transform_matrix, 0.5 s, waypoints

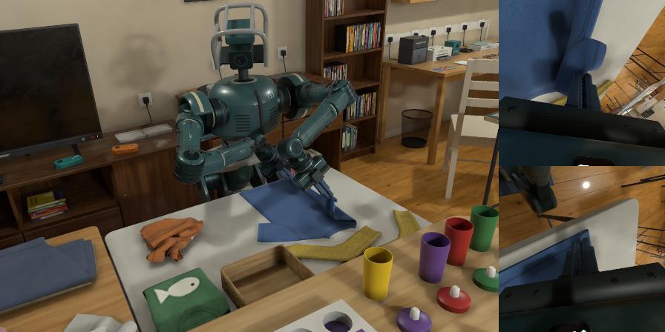R 230 61 784, -1 61 -79, -1 79 61, 5. L 495 46 832, 24 52 -82, -1 84 54, 3. Base. Camera 1433 -692 1496, -81 40 -42, 47 88 -6
right matrix: -1.000 -0.013 -0.014 0.230 -0.019 0.789 0.613 0.061 0.003 0.614 -0.790 0.784; gripper: 0.005
left matrix: -0.970 -0.014 0.242 0.495 0.119 0.844 0.523 0.046 -0.212 0.536 -0.817 0.832; gripper: 0.003
base: 0.000 0.000 0.000

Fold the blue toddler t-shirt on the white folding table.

right matrix: -1.000 -0.012 -0.015 0.230 -0.019 0.784 0.621 0.062 0.004 0.621 -0.784 0.784; gripper: 0.006
left matrix: -0.974 -0.013 0.226 0.496 0.105 0.857 0.505 0.060 -0.200 0.515 -0.833 0.840; gripper: 0.001
base: -0.001 0.000 0.000
